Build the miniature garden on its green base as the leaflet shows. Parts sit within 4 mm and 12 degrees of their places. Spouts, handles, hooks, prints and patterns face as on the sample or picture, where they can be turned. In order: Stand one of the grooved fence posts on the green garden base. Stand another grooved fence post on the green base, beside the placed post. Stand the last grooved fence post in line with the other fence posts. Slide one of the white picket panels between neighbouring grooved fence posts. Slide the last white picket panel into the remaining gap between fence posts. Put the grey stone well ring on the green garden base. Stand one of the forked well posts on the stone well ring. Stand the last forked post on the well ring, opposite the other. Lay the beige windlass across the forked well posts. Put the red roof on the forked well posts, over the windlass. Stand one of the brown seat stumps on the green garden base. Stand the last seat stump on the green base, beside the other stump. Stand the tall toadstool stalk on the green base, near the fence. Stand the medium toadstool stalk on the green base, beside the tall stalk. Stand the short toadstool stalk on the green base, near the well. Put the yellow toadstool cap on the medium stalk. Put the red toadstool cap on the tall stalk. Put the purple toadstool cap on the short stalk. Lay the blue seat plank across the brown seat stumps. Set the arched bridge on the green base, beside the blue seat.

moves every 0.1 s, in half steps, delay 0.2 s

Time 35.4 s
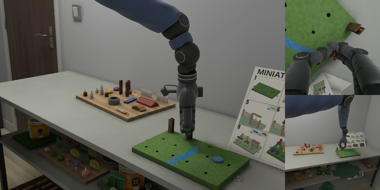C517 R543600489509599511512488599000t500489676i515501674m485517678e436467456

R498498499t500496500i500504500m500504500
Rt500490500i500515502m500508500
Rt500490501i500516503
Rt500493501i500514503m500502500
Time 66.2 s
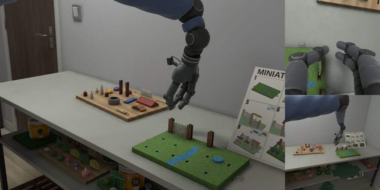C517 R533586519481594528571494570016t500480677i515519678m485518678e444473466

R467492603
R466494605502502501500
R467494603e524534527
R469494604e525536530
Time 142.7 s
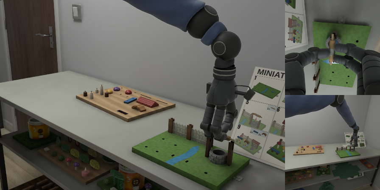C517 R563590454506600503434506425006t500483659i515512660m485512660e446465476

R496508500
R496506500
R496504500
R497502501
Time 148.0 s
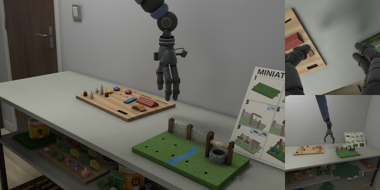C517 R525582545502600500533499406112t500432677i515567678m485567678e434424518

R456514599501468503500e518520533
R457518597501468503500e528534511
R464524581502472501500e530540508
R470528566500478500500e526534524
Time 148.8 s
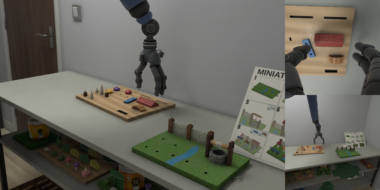C517 R511592580501600499568498426112t500432677i515567678m485567678e439430532

R497506498
hold
R497496501
hold
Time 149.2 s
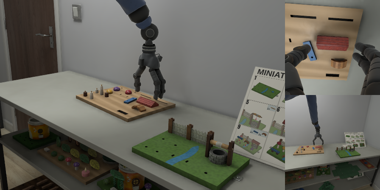C517 R510595581500600499569499427112t500432677i515567678m485567678e440432532

R498498499t500502500m500499500
R498506499t500506500i500497500m500497500
R498516499501500498500t500502500
R498526499t500506500i500496500m500496500
R498530499t500511501i500492501m500492501
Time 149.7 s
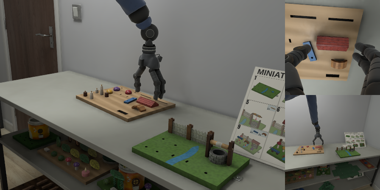C517 R510597581500600499569499427108t500435677i515566678m485565678e441433532

R498528499t500499500i500499500m500500501
R498520499i500501500m500502500
R498512499t500493499
R498506499
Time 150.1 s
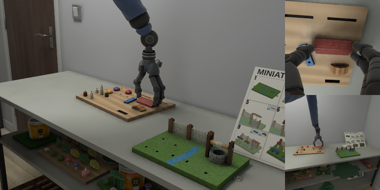C517 R510603581501600499569499427099t500439677i515561678m485561679e444437533

Rt500499500
Ri500501500
R497496498t500508500i500496500m500496500
Rt500507500i500495500m500495500
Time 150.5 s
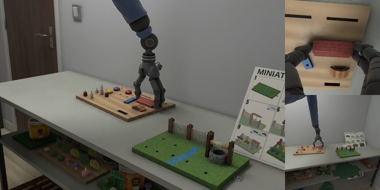C517 R511605581501600499569499427107t500434677i515563678m485564678e444438534

Rt500505500
Rt500497500i500495500m500495500
Ri500501500m500495500
Rt500501500i500498500m500498500
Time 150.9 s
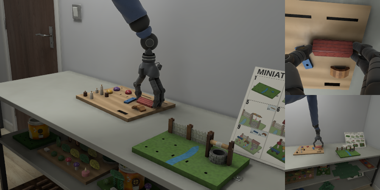C517 R511605581501600499569499427098t500439677i515560678m485560678e444438533

Rt500511500i500493500m500493500
Rt500519500i500486500m500488500
Rt500520499i500484499m500484499
R497490501t500522499i500482499m500482499
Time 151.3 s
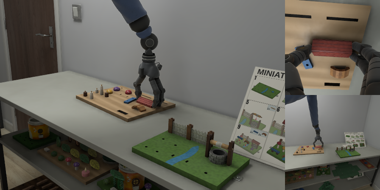C517 R511605581501600500569499427095t500440677i515558678m485558678e444438533

R497482501m500482499
R498474499
R497472498
R496472500
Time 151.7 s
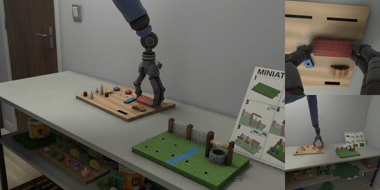C517 R511603581501600500569499427094t500440677i515557678m485557678e443436533

R497476501
R498484499
hold
hold
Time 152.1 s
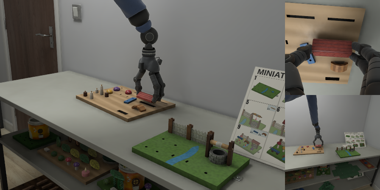C517 R510599581501600500569499427094t500440677i515557678m485557678e442434532

hold
R497496501
R498494499
R498480495
R501466489
R508454473
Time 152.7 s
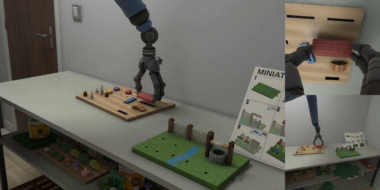C517 R511598581501600499569499427094t500440677i515557678m485557678e441433532

R516452451
R526454430500498500500
R532460415
R537468406500498500500
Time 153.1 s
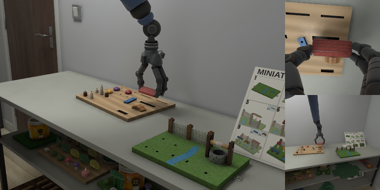C517 R514589571501600500569499428094t500440677i515557678m485557678e437428526

R539474402
R540480401500498500500
R537484401
R537486401498498499500
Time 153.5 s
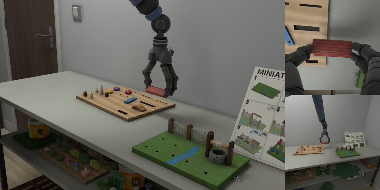C517 R523583550500600501570500429094t500440677i515557678m485557678e436427516

R539486402
R539488402498498499500
R538492400
R538494400498498499500
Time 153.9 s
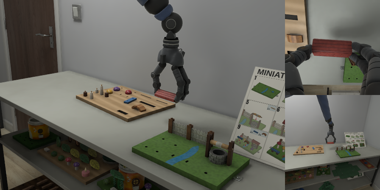C517 R532581529500600500571500430094t500440677i515557678m485557678e436428510

R538494400498498499500
R537494401498498499500
R537492401498498499500
R537492401
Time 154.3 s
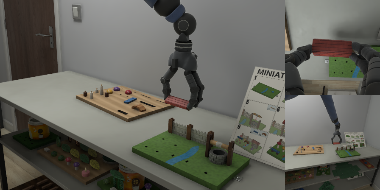C517 R541581507500600500572500431094t500440677i515557678m485557678e438433504

R538494400498498499500
R538494400e529552489
R536496399498498499500e533556498
R537494401e533562486
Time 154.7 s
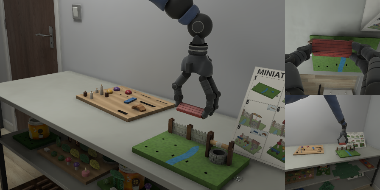C517 R550580486500600500573500432094t500440677i515557678m485557678e442440500

R536494403500498500500e531568481
R531494412
R526494425498498499500
R520494445
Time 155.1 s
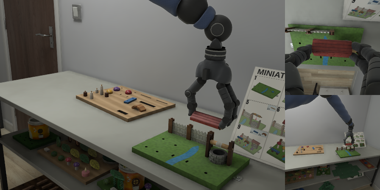C517 R558580465499600500574501433094t500440677i515557678m485557678e447450496

R515494458
R508496470
R504494481
R500496491
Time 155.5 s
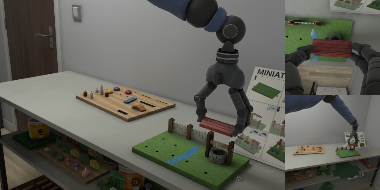C517 R562580455499600499574500433094t500440677i515557678m485557678e448457492

R497496498
hold
hold
R501504503501498498500
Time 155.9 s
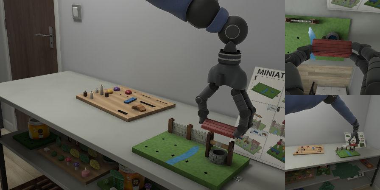C517 R563580454500600499574500433094t500440677i515557678m485557678e449457492

R503510504501496498500
R501512503
R499508502
R497506501500500500500
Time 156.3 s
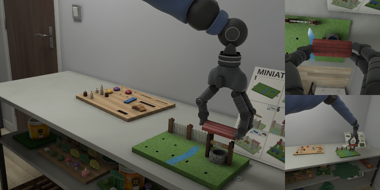C517 R563582455500600499575500434094t500440677i515557678m485557678e449459492

R496504500
R497504498
R498506499
R497506501
